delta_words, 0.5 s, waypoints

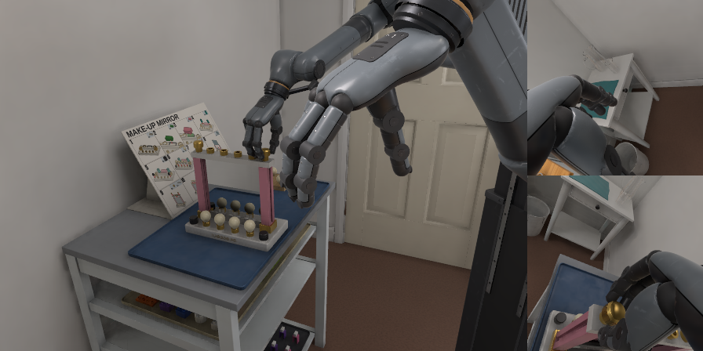R -7 313 911, 0 100 1, -73 1 -68, 28, tips 16 25 123, 26 69 124, 6 69 124, -14 43 56. L 79 147 355, 0 100 0, 96 0 28, 96, tips 17 13 122, 29 -106 123, 6 -107 125, -18 -107 121. Camera 1346, -2 38 92, 100 4 0

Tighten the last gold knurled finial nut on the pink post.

R left 2 up 1 away 1 ccw 47 open 2t500499500i500501500m500501501r500498509 L near 1 tipaway 0
